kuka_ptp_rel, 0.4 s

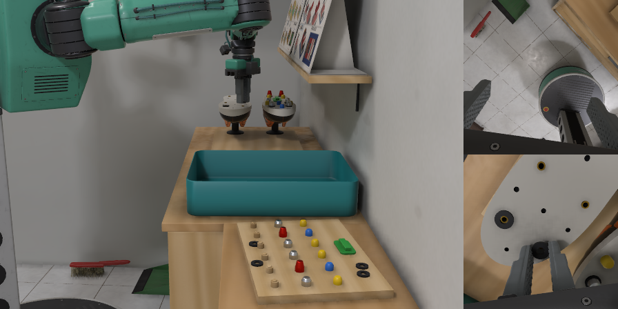R joints 99 29 -104 91 -83 80 -45, 630 -115 169, 0 0 -100, 97 26 0, 19. L joints 143 53 -125 94 120 -98 34, 551 373 437, 0 0 -100, 0 -100 0, 110. Torso joints 609. Base. Camera -349 -1546 431, 53 81 -24, 84 -55 0

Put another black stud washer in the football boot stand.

R: PTP_REL {A1 -0.85, A2 -0.11, A3 -0.38, A4 -0.12, A5 -0.72, A6 -0.79, A7 0.08}
R: GRIP(0.0)
